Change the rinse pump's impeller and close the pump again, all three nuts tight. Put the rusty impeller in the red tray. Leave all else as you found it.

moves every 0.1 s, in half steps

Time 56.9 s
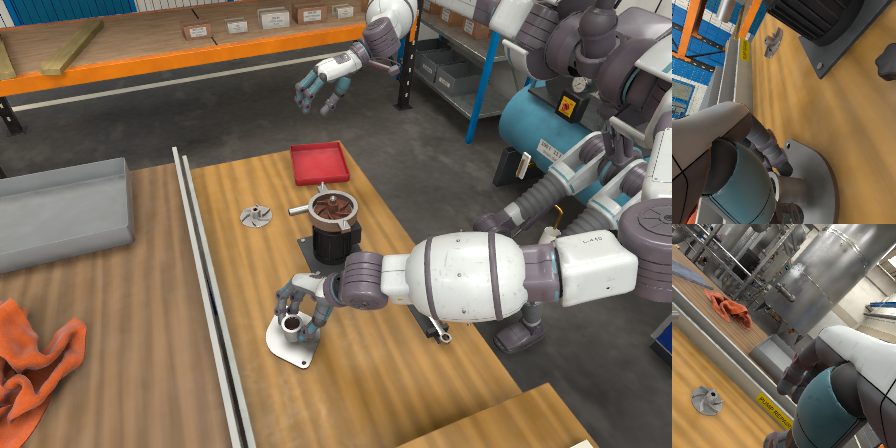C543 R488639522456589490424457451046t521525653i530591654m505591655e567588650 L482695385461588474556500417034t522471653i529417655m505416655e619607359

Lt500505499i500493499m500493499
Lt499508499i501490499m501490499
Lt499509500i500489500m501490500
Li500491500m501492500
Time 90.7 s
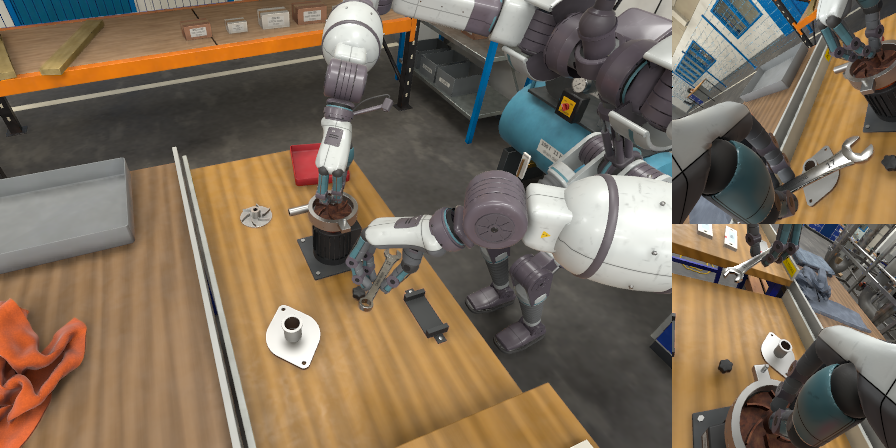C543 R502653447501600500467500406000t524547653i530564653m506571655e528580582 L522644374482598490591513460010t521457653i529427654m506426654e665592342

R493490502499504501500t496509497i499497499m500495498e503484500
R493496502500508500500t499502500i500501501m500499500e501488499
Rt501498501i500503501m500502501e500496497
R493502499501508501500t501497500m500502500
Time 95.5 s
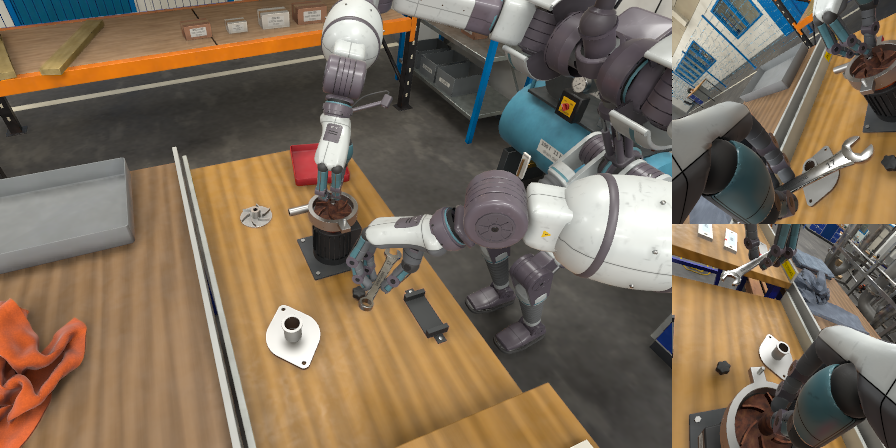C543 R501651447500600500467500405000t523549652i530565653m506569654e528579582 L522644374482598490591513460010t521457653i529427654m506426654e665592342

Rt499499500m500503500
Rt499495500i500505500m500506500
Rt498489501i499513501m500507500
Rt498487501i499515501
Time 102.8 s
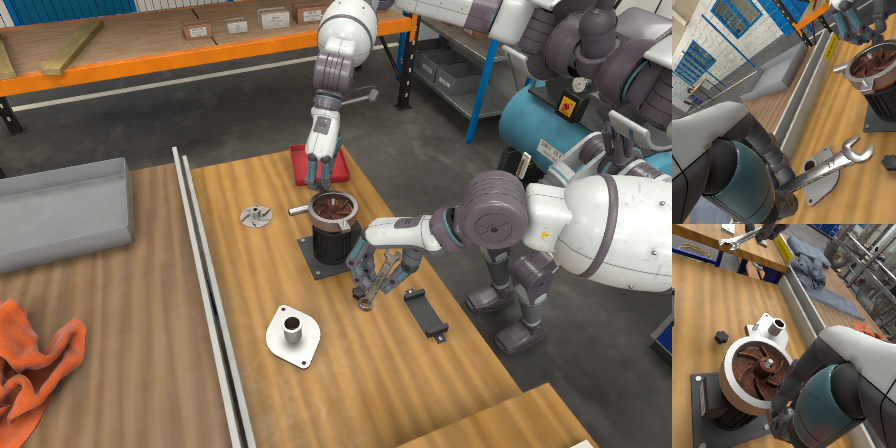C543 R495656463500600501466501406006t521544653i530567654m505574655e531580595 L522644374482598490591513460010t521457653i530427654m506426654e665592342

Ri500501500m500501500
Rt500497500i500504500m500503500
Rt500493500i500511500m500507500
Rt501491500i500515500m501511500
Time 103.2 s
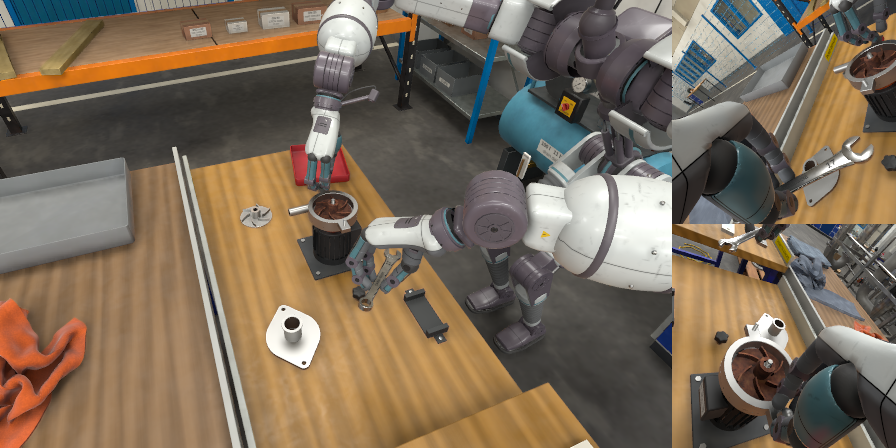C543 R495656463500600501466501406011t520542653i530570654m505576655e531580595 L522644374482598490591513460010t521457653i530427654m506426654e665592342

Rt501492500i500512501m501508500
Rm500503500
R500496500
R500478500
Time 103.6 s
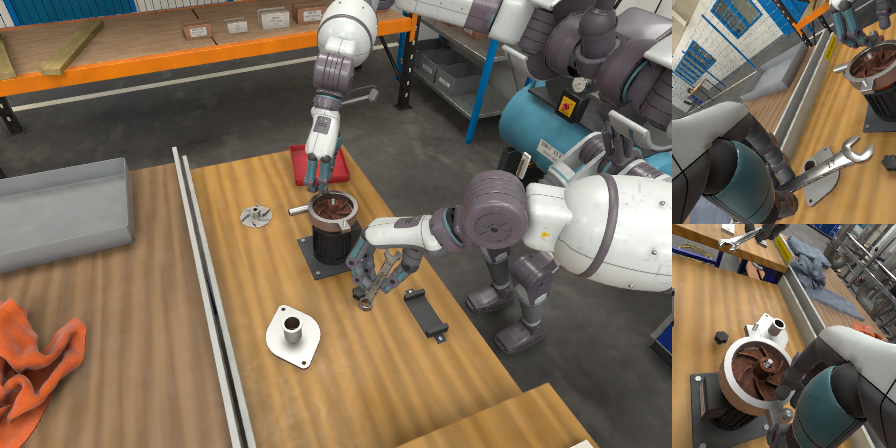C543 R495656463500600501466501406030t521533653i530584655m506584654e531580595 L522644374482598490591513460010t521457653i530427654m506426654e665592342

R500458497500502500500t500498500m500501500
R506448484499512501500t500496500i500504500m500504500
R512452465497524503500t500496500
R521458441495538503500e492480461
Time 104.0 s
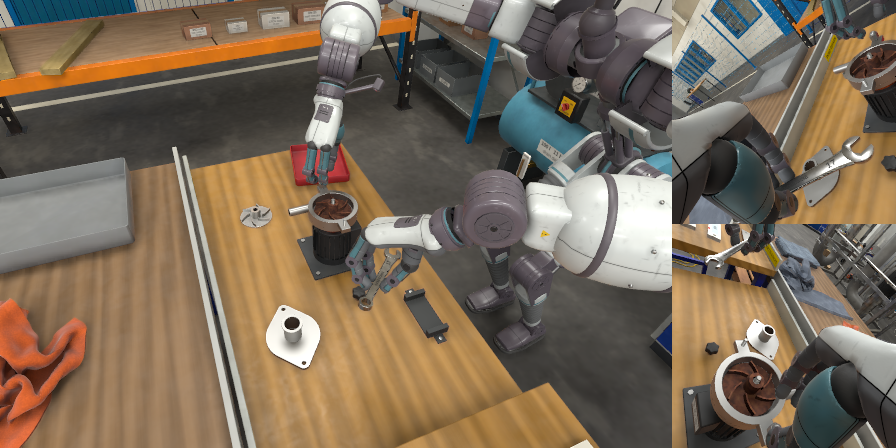C543 R496646460499600500458500409036t521530653i530586655m505587654e532575593 L522644374482598490591513460010t521457653i530427654m506426654e665592342

R527470425492546503500e487486443
R523494435493540505500e487492443
R516514455495528503500
R507532480499514501500
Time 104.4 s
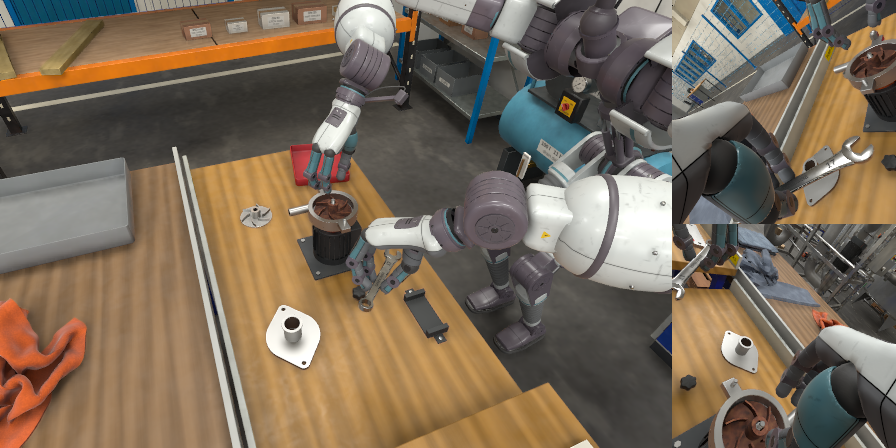C543 R500644447497600496435495424038t521529653i530588655m505588655e529574583 L522644374482598490591513460010t521457653i530427654m506426654e665592342

R501536496
R501524501499500501500
hold
hold
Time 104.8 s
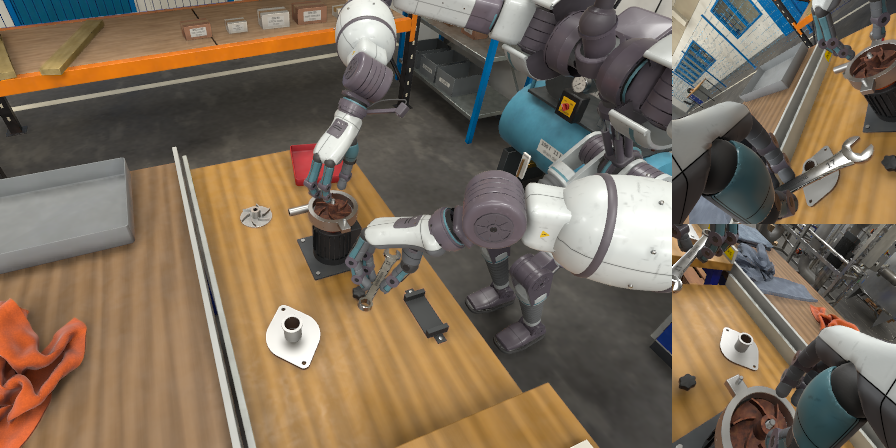C543 R501649447497600496433495426038t521529653i530588655m505588655e529577582 L522644374482598490591513460010t521457653i530427654m506426654e665592342

R500500500
R500504500t500502500i500497500m500498500
R500516500i499499500m500499500
R500528500500502500500t501509499i499494499m500497499
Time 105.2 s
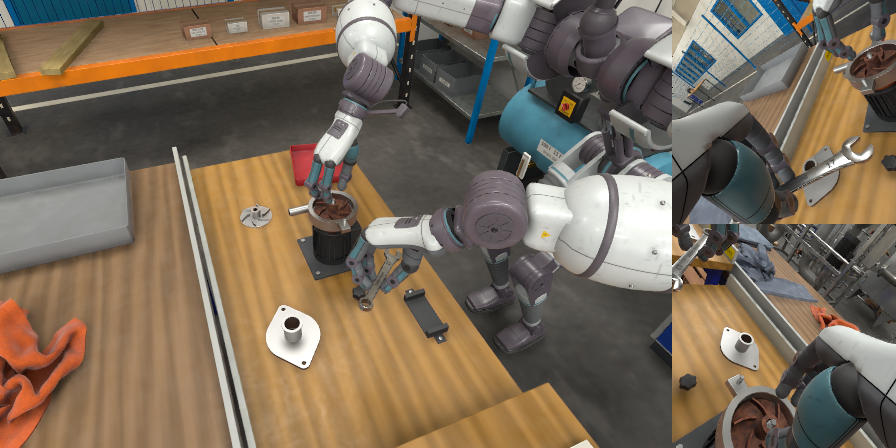C543 R501650446496600496433494426036t521530653i530586655m505587654e528578581 L522644374482598490591513460010t521457653i530427654m506426654e665592342

R500534500t500501500i500498500m500499500e497512495
R501532499t500503500i500497500m500498500e497510492
R501528499t501510497i500492498m500495499e497514497
R501526501t500501500i500499500m500498500e497514497
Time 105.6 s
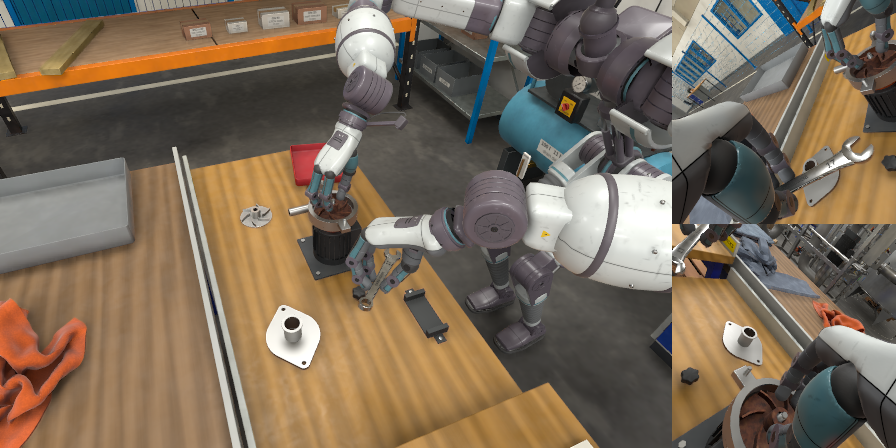C543 R501656446496600496433495426030t522534653i530583655m506585654e528580580 L522644374482598490591513460010t521457653i530427654m506426654e665591342

R500518503t500501501i500497501m500496501
R497506500t499494501i500499501m500497501
Ri500496500m500495500
R500504500t500497500i500494500m500494500
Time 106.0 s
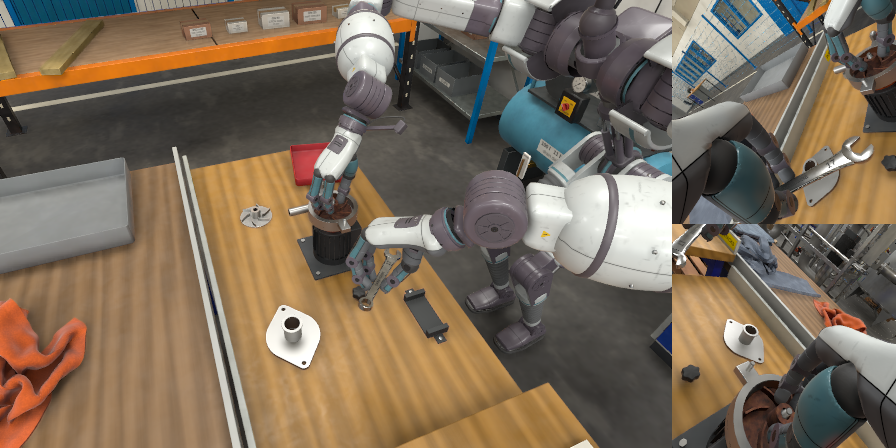C543 R501659446496600496433494426025t521533653i530578655m506579655e528581580 L522644374482598490591513460010t521457653i530427654m506426654e665592342

Rm500495500
Ri500494500m500495500
Ri500498499m500494499
Ri500499499m500494500
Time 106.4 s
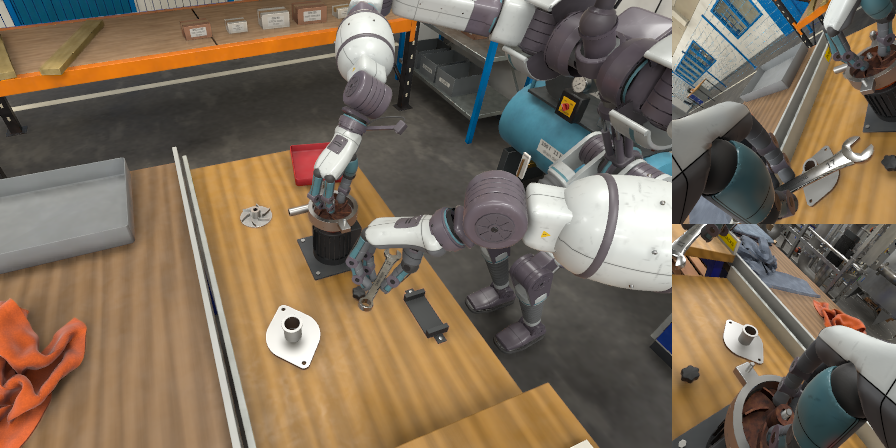C543 R500659446496600495433494426021t521532653i530575655m506573655e528581580 L522644374482598490591513460010t521457653i530427654m506426654e665592342

Rt500502500i500497499m500499500
Rt501515497i500488497m501496498
Rt503528492i499479493m501492496
Rt504535487i499474489m501489494
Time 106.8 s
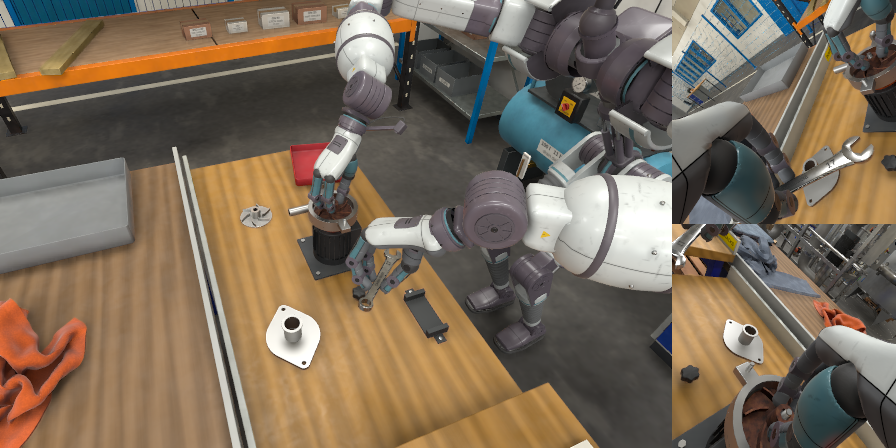C543 R500659446496600495433494426015t522537653i530573655m506571654e527581580 L522644374482598490591513460010t521457653i530427654m506426654e665592342

hold
R502500504t504535487i500473489m501487494
R502498504
R500494503
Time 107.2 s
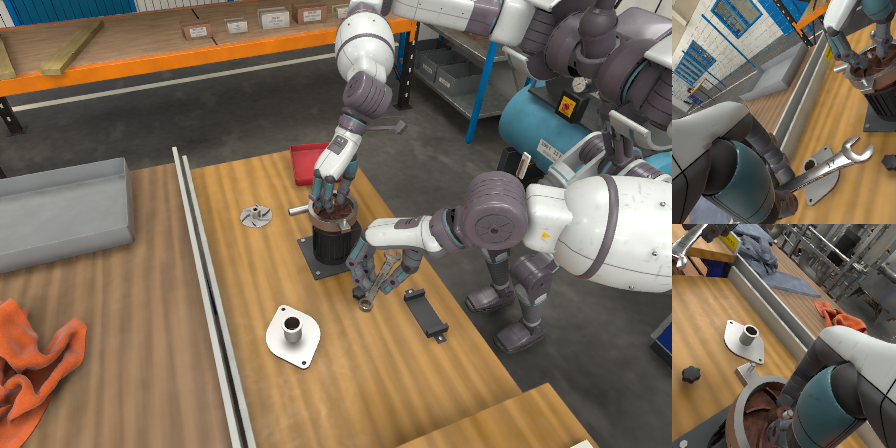C543 R501659446496600496433494426015t522536653i524573655m506570654e527581580 L522644374482598490591513460010t521457653i530427654m506426654e665592342

R500490506t503535486
R500486506
R500482506
R502476504t502534486i504471487m501488494 Lt503483494
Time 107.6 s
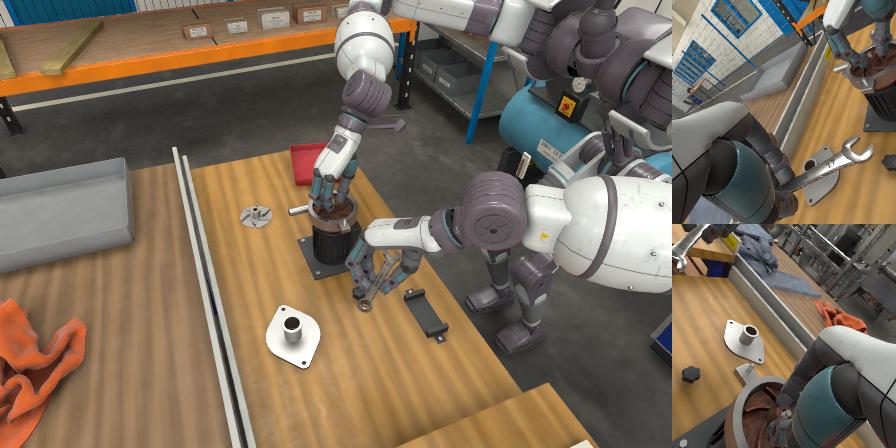C543 R501658446497600496433495426014t523537653i525573655m506570654e528581580 L522644374482598490591513460010t521457653i530427654m506426654e665592342

R502472504
R500466503
R503462503t501534487i498473488
R503456503t502534486m500488494
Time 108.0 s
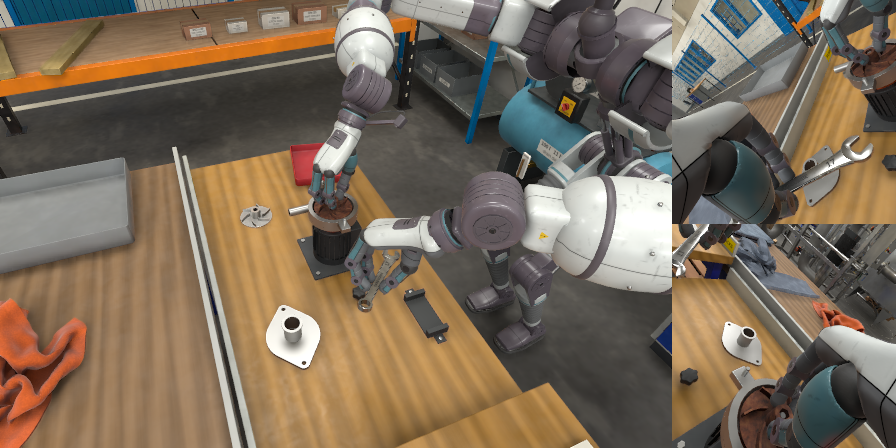C543 R500655446497600496433495426013t523538653i533571655m506571655e528580581 L521644374482598490591513460010t522457653i530427654m506426654e665592342

R503452503e506470500
R501454501
R501460501i496477489
R500474500
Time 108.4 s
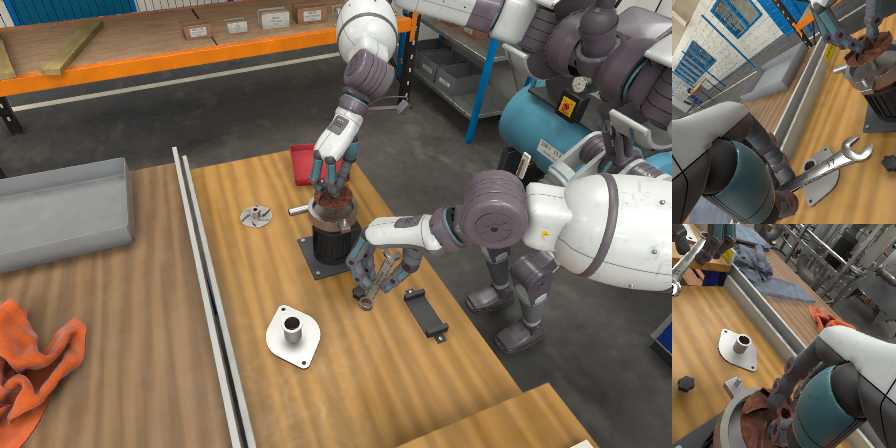C543 R501647447496600496433494426008t522540652i537564653m505572655e529575582 L522644374482598490591513460010t522457653i530427654m506426654e665591342

R500492500t504533487i494480491m501486493
R500498500t504532487i491487495m502479490
hold
Rt506531488i493483492m502479490
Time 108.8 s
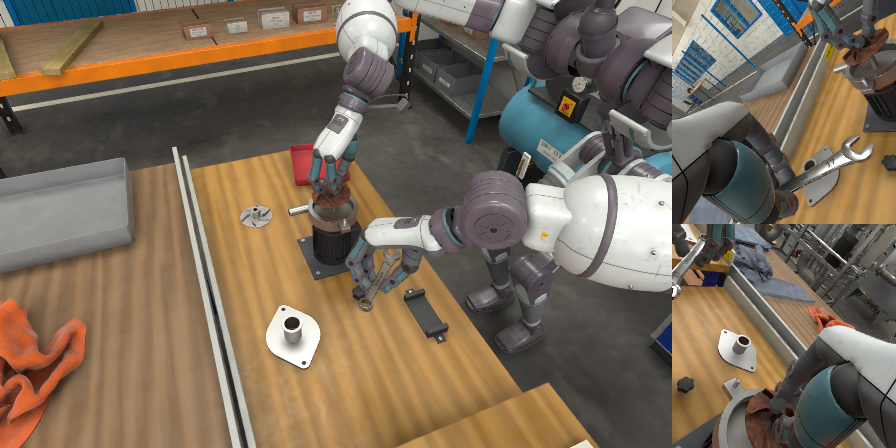C543 R501646447496600496433495426007t517542651i531563653m505578658e529575582 L522644374482598490591513460010t522457653i530427654m506426654e665591342

hold
R499486504t512531488i499485493
R499464513t505531487i502485493m502474488
R495462541500502500500i503482492m500494499e513480539
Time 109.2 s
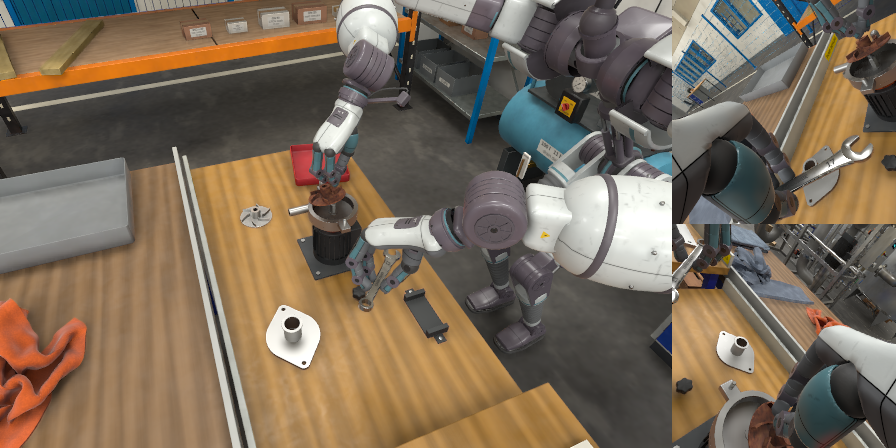C543 R500642448496600496433494426000t520548650i529560652m506557649e529574583 L522644374482598490591513460010t522457653i530427654m506426654e665591342

R490478580500506500500i501481492e521490573
R486500611501510499500t501498503i501505503m500507505e528504598
R484512623501510499500t502501502e533518607
R487514596500508500500t502503502e529518585
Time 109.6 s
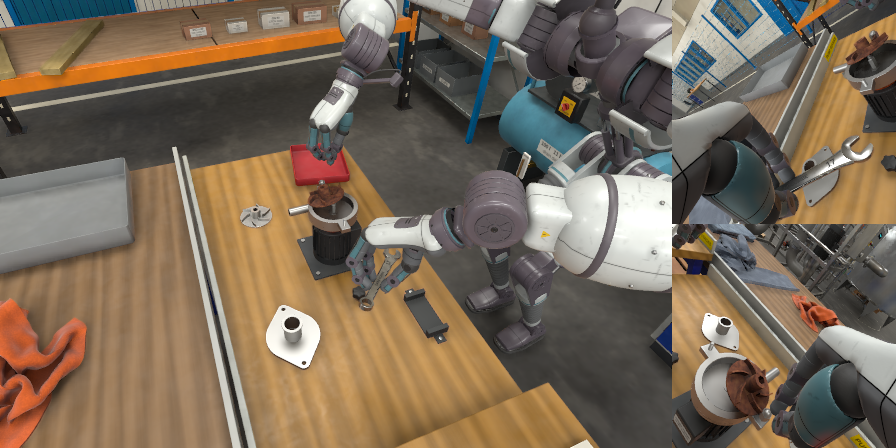C543 R498642471496600496428494431000t520547653i530563655m506563654e535574602 L522644374482598490591513460010t522457653i530427654m506426654e665592342

R494508546t501504500i500501500e515506537
Rt502515495i499491496m500496498
Rt504528488i499482491m501491495
R498502493500500497500i499483492m501493496
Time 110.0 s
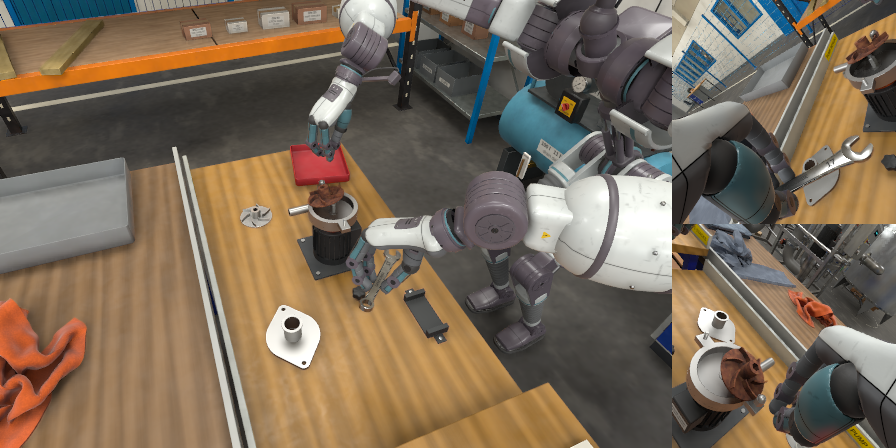C543 R497643473496600496428494431000t520552652i531562654m506561653e537575607 L522644374482598490591513460010t522457653i530427654m506426654e665591342

R492502482495498490500t502509495i498497497m500505499
R487502470492498485500t501485501i497517502m500518503
R485500463492498482500t501473502i500522502m499523503
R488502460493496481500i501517501m500517501
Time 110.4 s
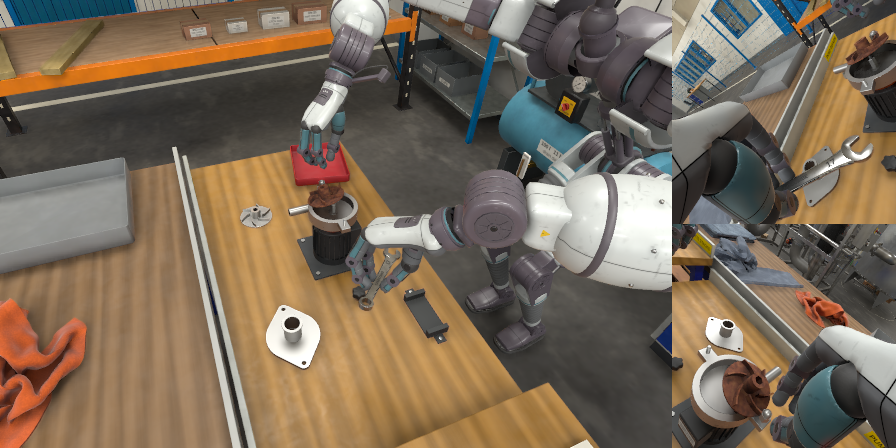C543 R495643467507599491428499430023t521536653i531579655m506580655e535576603 L522644374482598490591513460010t522457653i530427654m506426654e665591342

R488504460492496482500t500485501i500514500m500511500
R487502461492496482500i499507500
R487502464492498482500t500499500i499505500m500503500
R487502461492498482500e487514467
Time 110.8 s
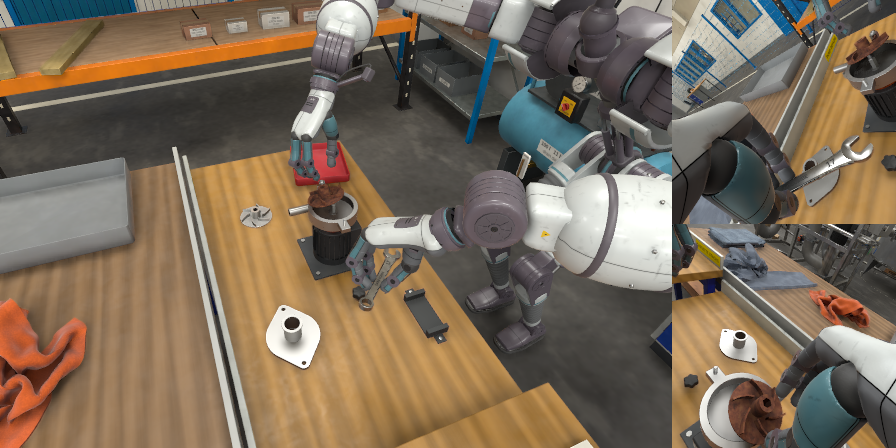C543 R493643459521597486430505428040t521527653i531588655m506587655e532580596 L522644374482598490591513460010t522457653i530427654m506426654e665591342

R488504462492496482500t500501500i499500500e490512467
R488502468494498486500e492512474
Re493514483 Lt501483495i500512496
R498498496499500499500
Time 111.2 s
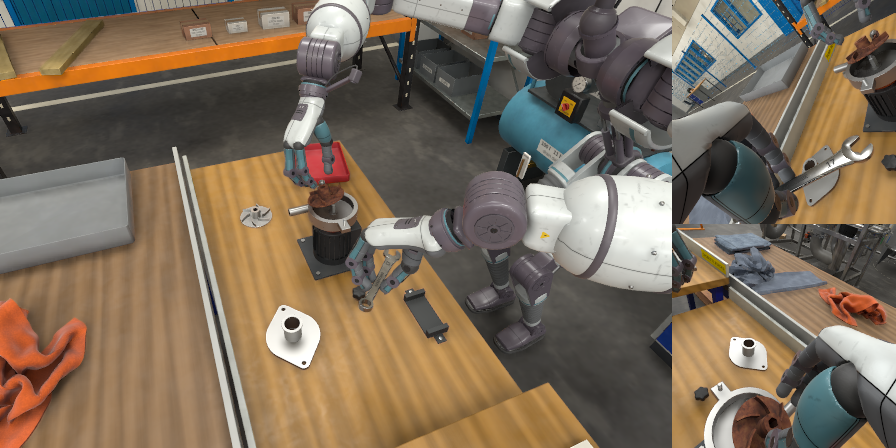C543 R492643453529594484432508427039t521528653i530588655m506587654e529583590 L522644374482598490591513460010t521457653i530427654m506426654e665591342

hold
hold
hold
R504518498t500501500i500498500m500499500
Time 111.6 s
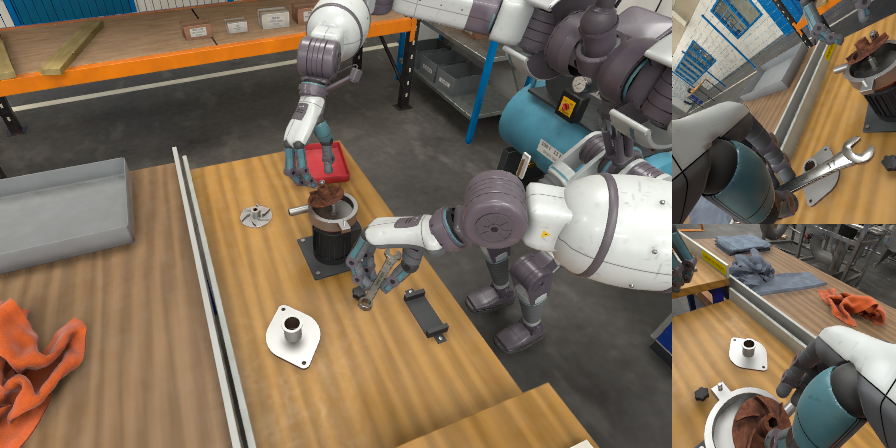C543 R492643453529594483432508427039t521528653i530588655m506587654e529583590 L522644374482598490591513460010t521457653i530427654m506426654e665591342

R510534498t500502500i500497500
R513540498t501507499i500494499m500498500
R511532497t500502500i500498500m500498500e499510499
R508520497t500504500i500496500m500495500e498504496
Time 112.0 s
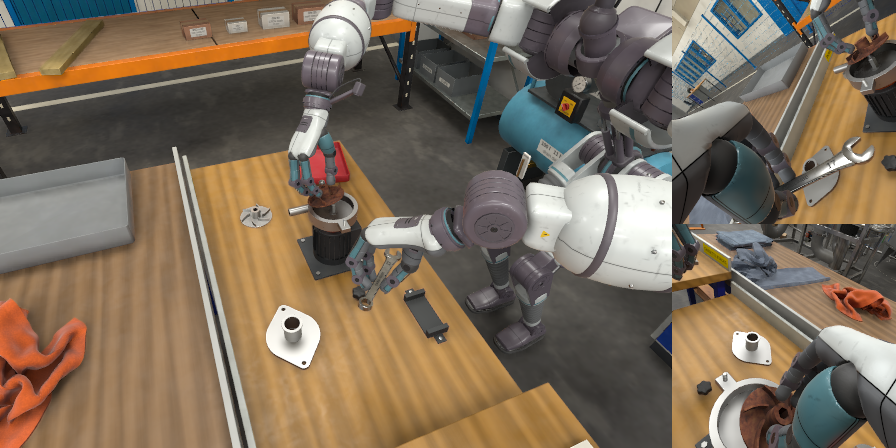C543 R494651452529594483432508427031t522532653i530583655m506585654e529586590 L522644374482598490591513460010t521457653i530427654m506426654e665591342

Ri500496500m500495500e500500500
R500502500t500503500i500495500m500495500
Rt500503500i500495500m500495500
Rt500503500i500495500m500495500
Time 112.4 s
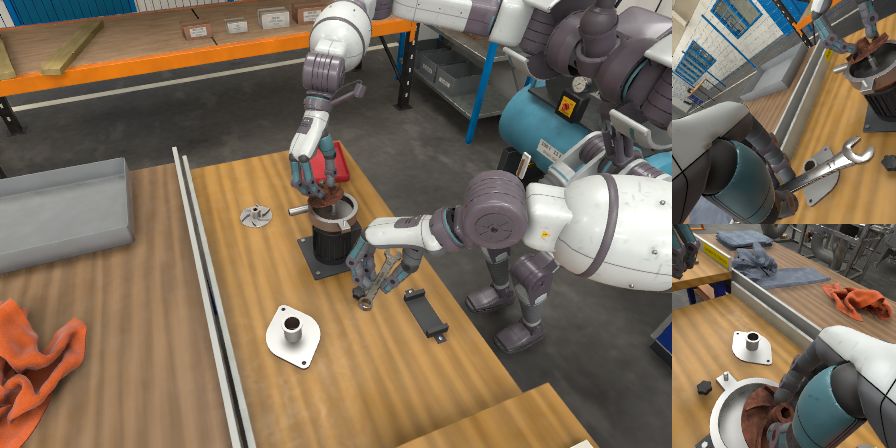C543 R494651452529594483432507427022t522536653i530578655m506579654e529586590 L522644374482598490591513460010t521457653i530427654m506426654e665591342

Rt500503500i500494500m500495500
Rt500504500i500499500m500495500
Rt500499500m500495500
Ri500501499m500495500
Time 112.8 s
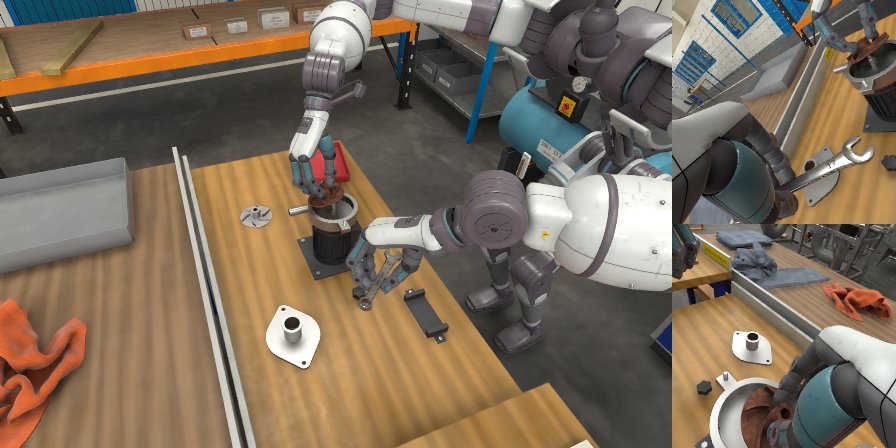C543 R494651452528594483432508427019t522536653i530577655m506574655e529586590 L522644374482598490591513460010t521457653i530427654m506426654e665591342

Rt500506498i500493498m500499499
Rt501517496i500488497m500497498
Rt501518496i500488497
Rt501520495i500487496m501495498
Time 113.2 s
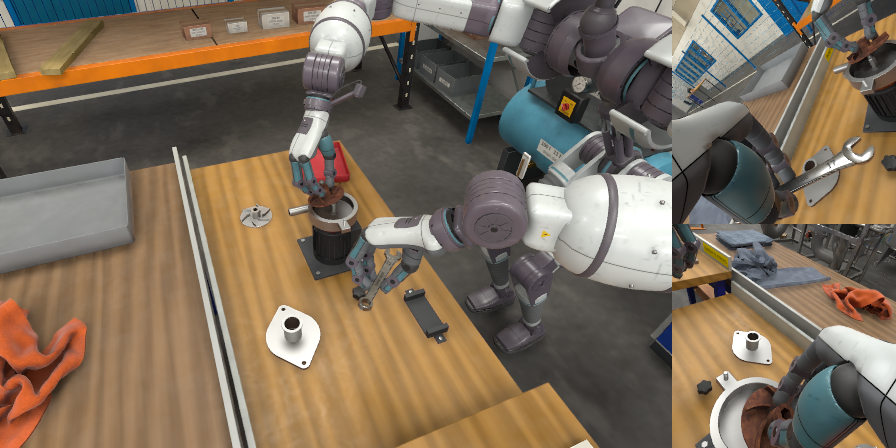C543 R494651452529594483432508427015t522538653i530574655m505573654e529586590 L522644374482598490591513460010t521457653i530427654m506426654e665591342

R501496496
R501490493500500503500
R502480489505500510500m500494497
R505468488511500518500t503520494i499486495m500493497e502454480
